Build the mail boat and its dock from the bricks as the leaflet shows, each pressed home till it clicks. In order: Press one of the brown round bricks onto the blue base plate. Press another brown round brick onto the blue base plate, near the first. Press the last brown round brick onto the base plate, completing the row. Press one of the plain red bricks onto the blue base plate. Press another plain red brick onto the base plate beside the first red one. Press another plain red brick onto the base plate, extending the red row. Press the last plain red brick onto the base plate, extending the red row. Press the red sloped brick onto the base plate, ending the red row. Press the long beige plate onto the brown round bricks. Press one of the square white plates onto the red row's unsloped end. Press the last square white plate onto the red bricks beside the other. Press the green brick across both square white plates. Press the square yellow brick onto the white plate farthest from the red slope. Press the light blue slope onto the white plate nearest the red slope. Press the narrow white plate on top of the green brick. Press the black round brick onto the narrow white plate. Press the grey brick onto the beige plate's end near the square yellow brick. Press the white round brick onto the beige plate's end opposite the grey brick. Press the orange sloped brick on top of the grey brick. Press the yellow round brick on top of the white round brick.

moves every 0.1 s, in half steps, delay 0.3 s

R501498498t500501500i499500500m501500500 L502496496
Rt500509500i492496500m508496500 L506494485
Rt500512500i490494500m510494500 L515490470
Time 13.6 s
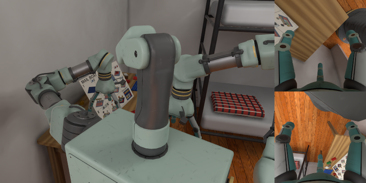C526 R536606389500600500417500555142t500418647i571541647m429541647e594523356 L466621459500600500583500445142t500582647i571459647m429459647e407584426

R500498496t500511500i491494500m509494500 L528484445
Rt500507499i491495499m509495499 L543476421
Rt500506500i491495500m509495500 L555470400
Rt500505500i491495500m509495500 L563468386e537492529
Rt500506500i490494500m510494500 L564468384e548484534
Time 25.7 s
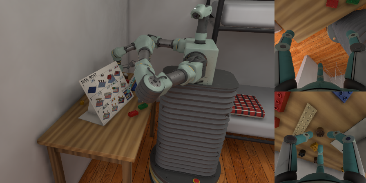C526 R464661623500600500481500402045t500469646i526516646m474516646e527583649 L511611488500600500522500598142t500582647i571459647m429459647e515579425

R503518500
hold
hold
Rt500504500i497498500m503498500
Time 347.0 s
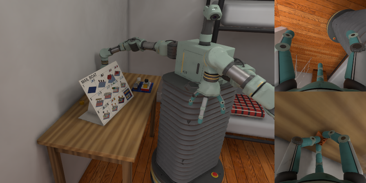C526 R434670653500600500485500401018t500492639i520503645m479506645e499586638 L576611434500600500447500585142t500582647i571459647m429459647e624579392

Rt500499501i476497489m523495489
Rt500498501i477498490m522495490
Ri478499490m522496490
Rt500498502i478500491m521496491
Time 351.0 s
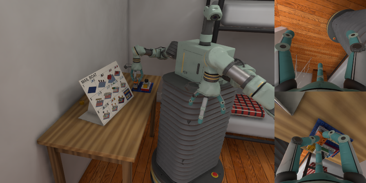C526 R501654618499600494520506598020t500489641i520504645m479506645e557611661 L576611434500600500447500585142t500582647i571459647m429459647e624579392

hold
hold
Rt500501500i479498491m521496491
Rt500502500i478498490m522496490
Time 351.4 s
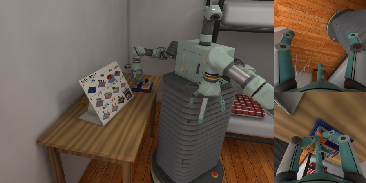C526 R501654618499600494521506598020t500489641i520504645m479506646e557611661 L576611434500600500447500585142t500582647i571459647m429459647e624579392

R500498502t500502499m523496489
hold
Rt500501500i479498491m522496491
Rm521497491
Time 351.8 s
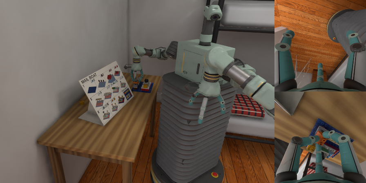C526 R501654618499600494521506598020t500489641i520504645m479506645e557611661 L576611434500600500447500585142t500582647i571459647m429459647e624579392

R502498500
Rt500499500i479499491
Ri480500492m520497492
R502500498504498500500t500498501i481501493m519498492
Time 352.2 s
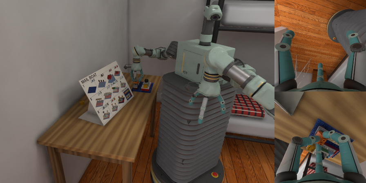C526 R501654618499600494521506598019t500490641i520504645m479506646e557611661 L576611434500600500447500585142t500582647i571459647m429459647e624579392

R500504496510496500500i481500492m520498492
R498508496514496500500t500501500i479499491m521497491
R498508496t500502499i481496491m519495491
R500506498i481496492
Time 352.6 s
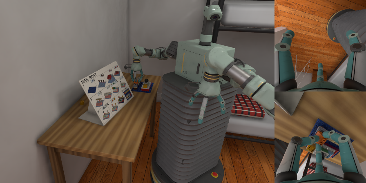C526 R501655618499600495520505598020t500489642i520505645m479506646e557611661 L576611434500600500447500585142t500582647i571459647m429459647e624579392

R502504500t500501500i482497492m519496492
R502502500
hold
Rt500500499m518497493
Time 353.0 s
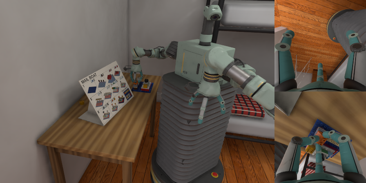C526 R501656618500600500519500598020t500489642i521504645m479506645e554610661 L576611434500600500447500585142t500582647i571459647m429459647e624579392

Rt500499500i482498493
Ri483499493m517497493
Rt500501500i481497492m519496492
Rt500502499i480496491m520495491
hold
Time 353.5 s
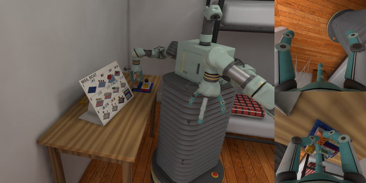C526 R501656618500600501519500598020t500489641i521504645m479506645e554610661 L576611434500600500447500585142t500582647i571459647m429459647e624579392

hold
R502506500
R502512500t500501500e502518494
R502516500
R502518502
R502516502
hold
Rt500501500m520494491
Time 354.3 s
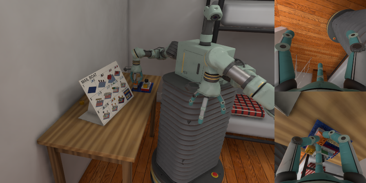C526 R501657617499600501519500598019t500490641i521504645m479506645e554611661 L576611434500600500447500585142t500582647i571459647m429459647e624579392

Rt500502499i479495490m521494490
Ri478494489
Ri477494489m522493489
R502508502t500501500i488497496m512496496
R502502500t500500501i500500501m500500501
R502498498t500498500i501501500m499501500
R500496496t500497501i502501500m498502500
R500494496t500495501i502502500m498502500
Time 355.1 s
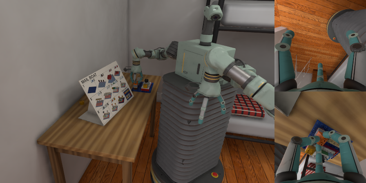C526 R501658617499600500519500598020t500490640i521505645m479506645e555612661 L576611434500600500447500585142t500582647i571459647m429459647e624579392

R500492494t500489502i506506500m494506500
Rt500480504i510511500m489510500
R502494494t500481505i508510501m492509501
Rt500487503i505507501
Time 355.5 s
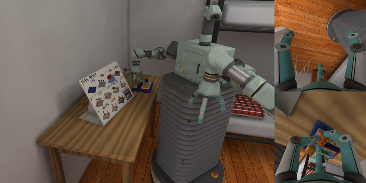C526 R500658617500600500519500598026t500487641i523506646m476508646e554611661 L576611434500600500447500585142t500582647i571459647m429459647e624579392

R502494496t500493502
R500494496i501502500m500501500
Rm500501500
Rt500497500i502502500m498502500
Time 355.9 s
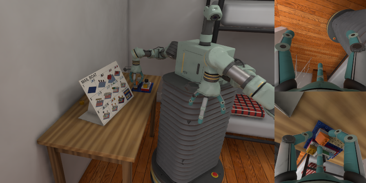C526 R500657616500600500519500598056t500466646i532517646m467517646e553610661 L576611434500600500447500585142t500582647i571459647m429459647e624579392

R502496500
hold
hold
hold
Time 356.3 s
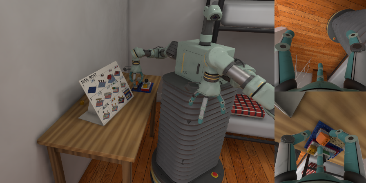C526 R500657616500600500519500598060t500462647i533519647m467519647e552610661 L576611434500600500447500585142t500582647i571459647m429459647e624579392

hold
R502478500
R502454500e486470506
R502422500e478448510
R502398500e472428512
R500378500e470418515
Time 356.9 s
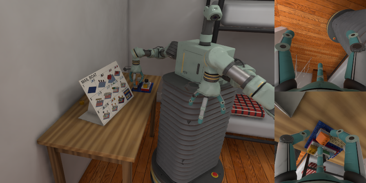C526 R500656616500600500519500598063t500460647i534520647m465520647e552609661 L576611434500600500447500585142t500582647i571459647m429459647e624579392

R502368500e468410511
R502370498e470414509
R502378498e474414506
R502394498e480418504
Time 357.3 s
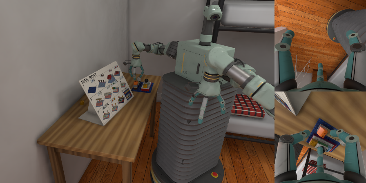C526 R500642616499600500519500598063t500460647i534520647m465520647e549600663 L576611434500600500447500585142t500582647i571459647m429459647e624579392

R502412500e484426502
R502440500
hold
hold
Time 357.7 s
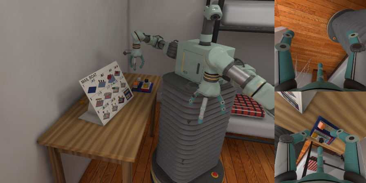C526 R500623615499600500519500598063t500460647i534520647m465520647e546587665 L576611434500600500447500585142t500582647i571459647m429459647e624579392

hold
hold
hold
R502494500 L502494500
